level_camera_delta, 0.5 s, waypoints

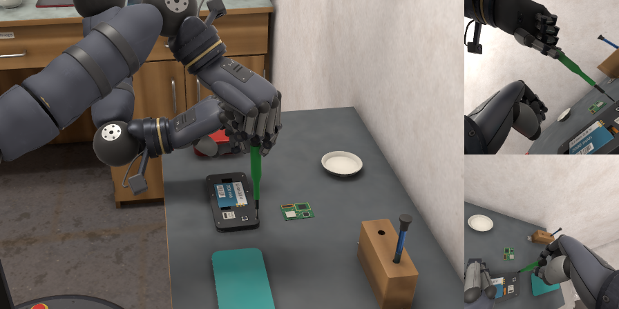R 29 465 716, 5 100 -8, 91 -8 -40, 2, tips 17 35 124, 17 59 125, 6 45 63, -10 43 56, -22 42 50. L 33 531 831, 85 49 19, -51 86 6, 0, tips 21 -44 80, 18 -48 125, 6 -43 74, -10 -40 67, -22 -39 60. Base. Camera 1489, 0 56 83, 100 1 0

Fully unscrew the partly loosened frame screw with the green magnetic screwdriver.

R498500502500500500498t503522491i502478490m500500500r500499500l501499501 L500499500500500500500t500500499i499499500m500500500r500500500l500500500 B500500500
